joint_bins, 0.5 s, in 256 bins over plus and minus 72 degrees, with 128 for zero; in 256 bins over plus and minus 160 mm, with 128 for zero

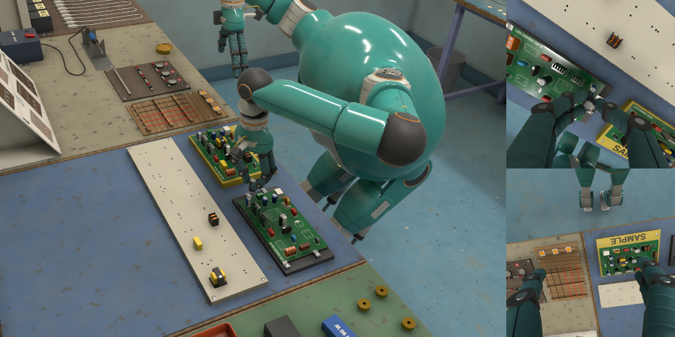R joints 145 64 -70 119 125 -98 1, 362 -86 207, 0 0 -100, 0 100 0, 126, tips 0 -75 146, 12 74 147, -12 74 147. L joints 129 91 -83 123 -72 91 6, 431 262 89, -2 3 -100, 59 -81 -3, 9, tips 0 13 146, 12 -13 147, -12 -13 147. Torso joints 327. Base. Camera 802 1104 834, -32 -72 -61, -93 37 5

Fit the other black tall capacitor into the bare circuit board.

128 128 128 128 128 128 128 255 128 128 128 128 128 128 128 128 128 120 166 129 146 127 126 107 0 128 128 128 128 128 128 128 128 128 128 128 128 128
